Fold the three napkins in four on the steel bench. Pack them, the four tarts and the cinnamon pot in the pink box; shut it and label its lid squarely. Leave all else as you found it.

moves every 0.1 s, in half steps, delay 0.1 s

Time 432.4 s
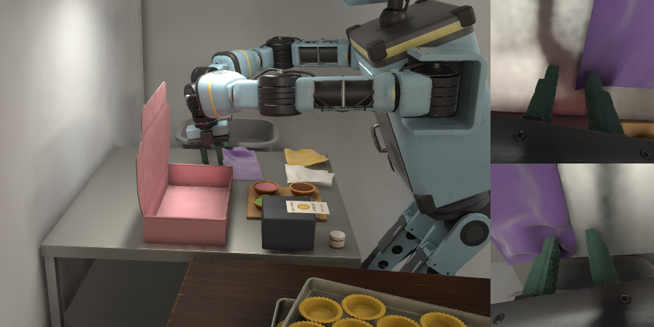C521 R481638661519598498402519501028e529572710 L479638611515599502599485498028e516569548

R500448502496488509500 L510448500509488523500e503454441
R500456502496486507505 L512458501510486521505
R500472498495482503500 L518472502506482511500
R499480496495480503500 L521478505503476505500
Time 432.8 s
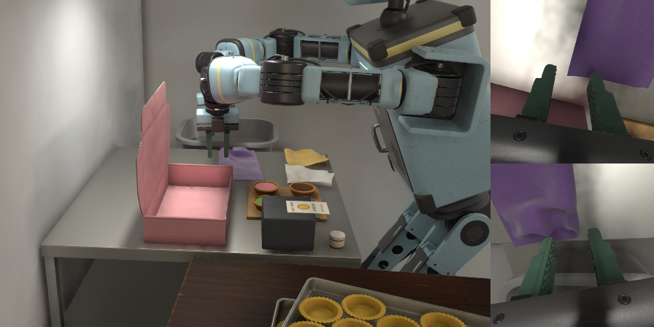C521 R481628661514599497401514490033e531567713 L482628611500600509600499509033e516561538

R499484494496476501500 L529484508503472503500
R500486492494472501505 L535486510503470503505
R499488485494468501500 L540488513502468500500
R500490484494468501503 L540490515502466500503e502480498
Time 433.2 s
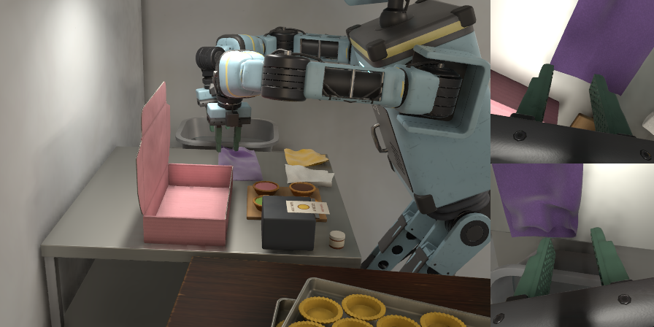C521 R481626660514599496405512472038e531566713 L488626613497599510596500528038e517558535

R500490484494466501500 L541490517504466501500e502478500
R500490484494464501500 L541492517504466501500
R500492482494464501500 L539492519502468500500
R498494479494466501505 L535494520502468502505
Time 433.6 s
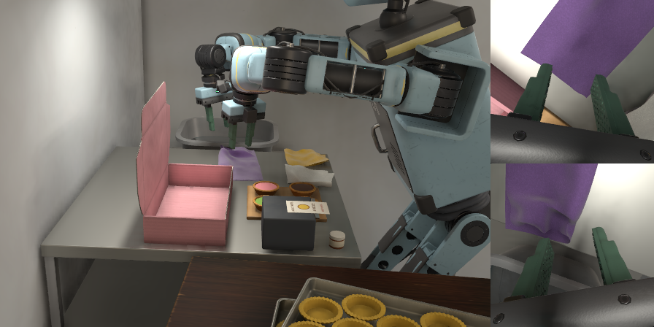C521 R480623655514599495417509445041e529566711 L498623617493599511584500554041e517554536

R498498481494468501500 L526496520503468503500
R500498482496468501500e493496486 L522498519504468501500
R500500482496468501500e495494487 L517500518502468500500
R502500480496468501500 L512502519500468500500
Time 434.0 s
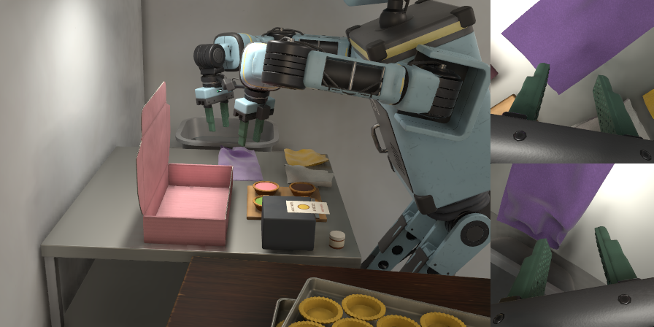C521 R480623651515599494433506426046e528566708 L503623621489599511569500572046e517552539

R505502479496468499500 L509502523500466502500
R507504477496466499503 L509504523502464502500
R508504475496466499500 L509502524502464502500
R508504473496466499500 L509502524502464500503e501494533
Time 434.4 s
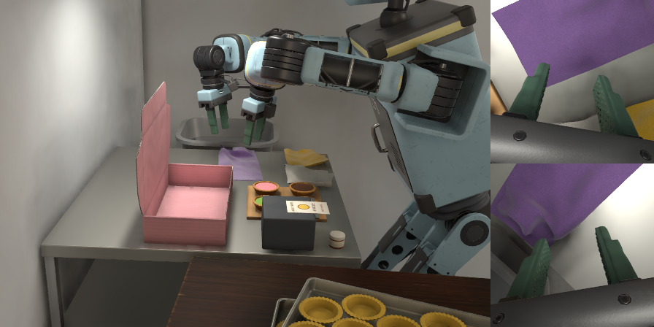C521 R481623647516599495451504413049e526567705 L505623625485599508550500586046e517551544

R509504475498466500500 L509504524502466502500e502492537
R509504477498468500500 L509504524500466502500e502496535
R509504475496470499500 L507504522500468502500e502500535
R509504477496472499500 L505504522502472500500e503498531
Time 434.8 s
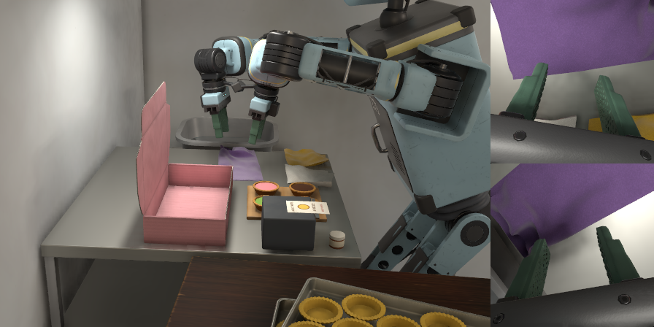C521 R483624642518598497474502403049e525568701 L507624631483598504526500597049e517550552

R511506480498474498500 L504506517502476500500e502502527
R508504483498480500500 L503502515500478502500
R507504487498484500500 L503504513500484502500
R504500491498488500500 L502502511500488500500
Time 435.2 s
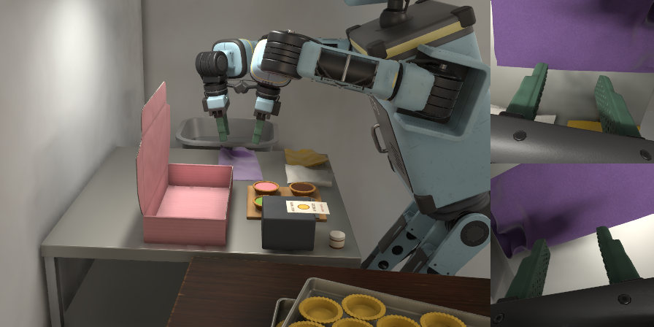C521 R485625637519598499491500400049e524569698 L508625634481598501509500600049e518550558

hold
hold
R500502500
hold
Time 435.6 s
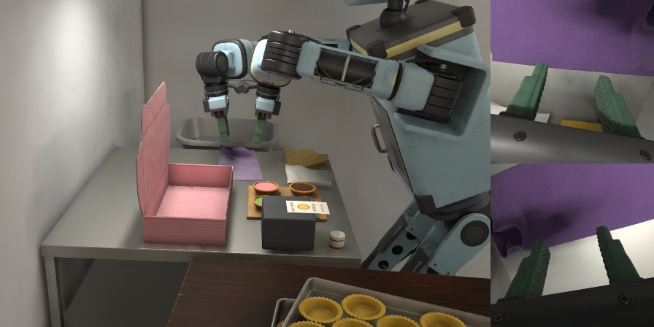C521 R485625636519598499495500400049e523569697 L508625635481598501505500600049e518551560

hold
hold
R500512500500496500500 L498512502500496500500
R500526498500492500500 L495526505500492500500
R500536498500490500500 L492538507500490500500
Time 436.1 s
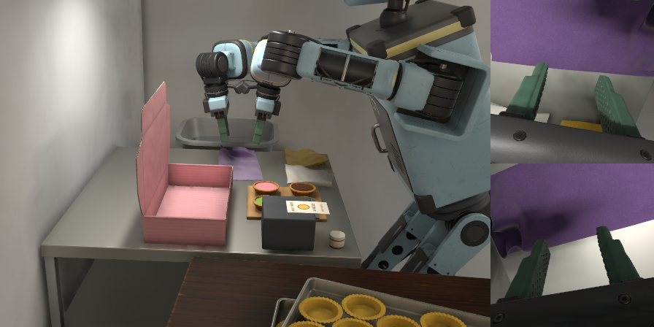C521 R485626637519598499496500400049e523569697 L508626635481598500504500600049e518551560

R498540500500488500500e498512491 L490542508500488500500
R500546498500488500500 L490544508500488500500
R500544498500490500500 L492544507502490500500
R500540498500492500500 L495540505502492502500
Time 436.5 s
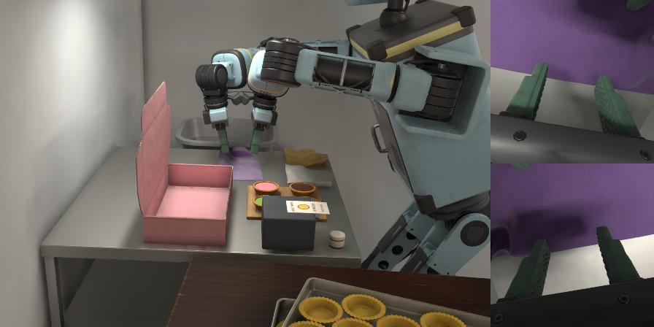C521 R485635636519598501505500400049e523573695 L506635637482598499495500600049e518557563

R498532498500494500500 L497532503500494502500e502514511
R500526500 L498524502e502508511
R500522500 L500522500e501510506
R500518500 L500518500e500510502
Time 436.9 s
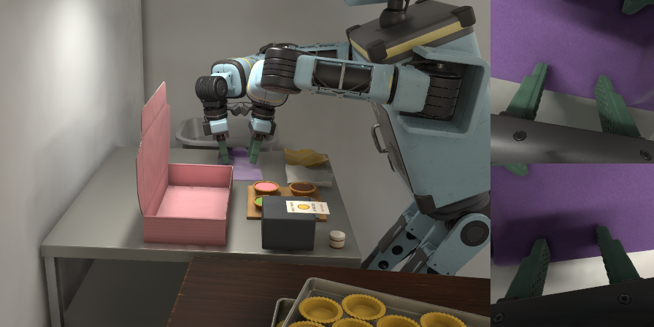C521 R485642636520598502509500400049e523577694 L505642638481598498491500600049e518561566

R500514500 L500516500e500510502
R500512500 L500512500e500508500
R500510500 L500510500e501504504
hold
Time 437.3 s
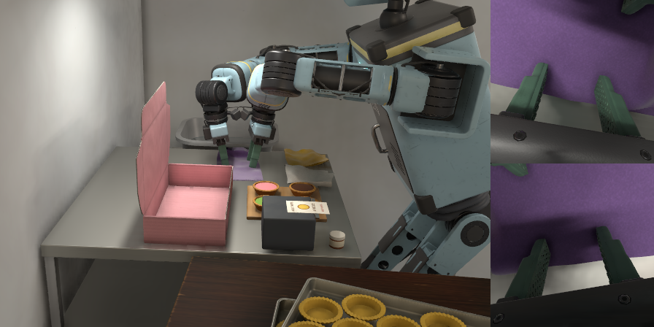C521 R485645636519598501509500400049e523578693 L505645638480598498491500600049e518562566

R500510502500500500496 L500510500500500498495
hold
hold
hold
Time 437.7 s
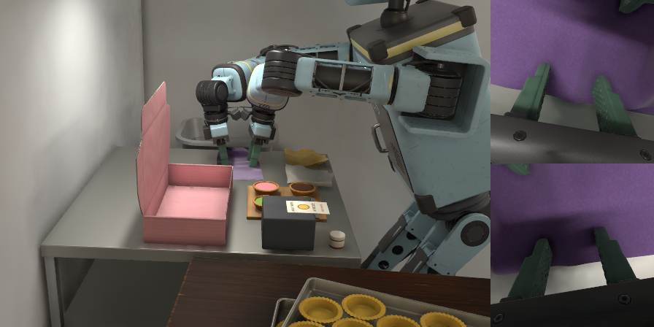C521 R485645636519598501509499400045e523578693 L505645638481598499491499600044e518562566

R500510500502500498494 L498510498498500500495
hold
R500510502500500500496 L498510498500500500495
hold
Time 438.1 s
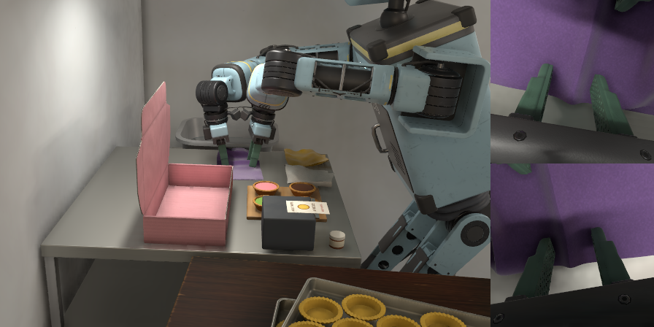C521 R485645636519598502509500400039e523578693 L505645638481598498491500600039e518562566

R502510502500500498495 L498510498498500500496
hold
R500510502502500500495 L500510500500500498494
hold
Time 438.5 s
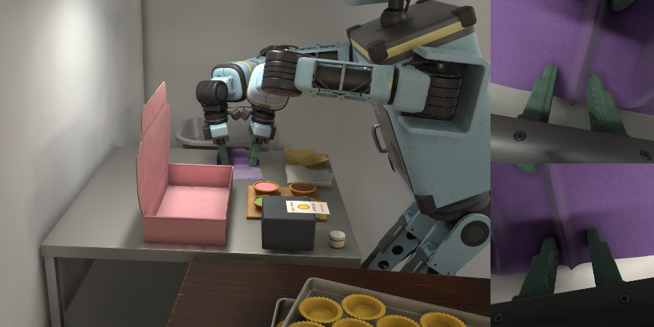C521 R485645636519598501509499400031e523578693 L505645638481598498491500600031e518562566

R502510502500500498495 L498510498500500500496
hold
R500510502500500498496 L498510498498500500494
hold
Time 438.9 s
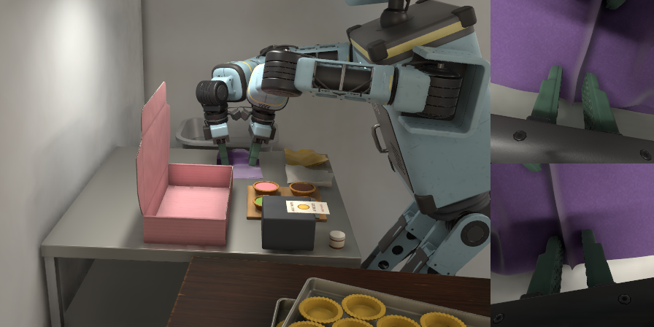C521 R485645636519598501509499400021e523578693 L505645638481598499491499600022e518562566

R502510502502502500494 L500510500500500500496
hold
R500510502500500498496 L500510498500500498495
hold
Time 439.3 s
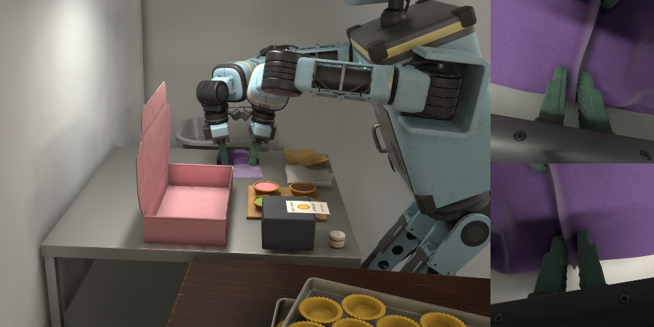C521 R485645635518598502509500400012e523578693 L505645638481598499491500600013e518562566

R500510502500500498497 L498510498498500500497
hold
R502510500500500500500
hold
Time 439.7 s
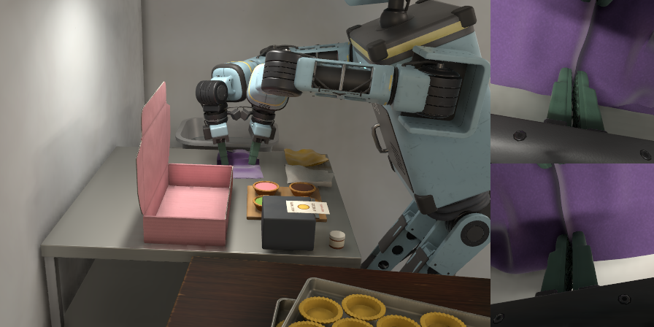C521 R485645636519598502509500400004e523578693 L505645638481598498491500600004e518562566

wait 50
R500506500 L498506498
R500500500 L499502496
R500492500 L498494498
R500484500 L500484498
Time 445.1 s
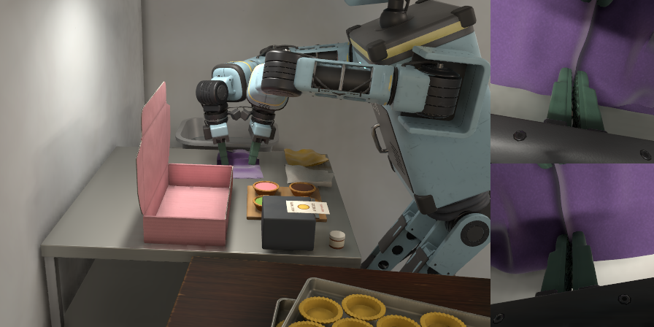C521 R485645636519598502509500400004e523578693 L505645638481598498491500600004e518562566

R502478500 L500478498
R502476502 L500476500
R500474502 L502474502
R501470504500502500500 L502470502500502500500
